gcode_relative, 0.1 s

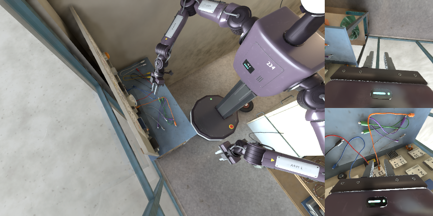R 536 -295 159, 49 34 -80, 0 92 39, 30. L 407 269 165, 30 0 -96, 0 100 0, 30. Base. Camera 677 137 1125, -12 -29 -95, -87 50 -4

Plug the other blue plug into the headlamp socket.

T1 G91 G1 X6.5 Y-2.0 Z0.9 A-0.7 B-0.7 C-0.5 S30.1
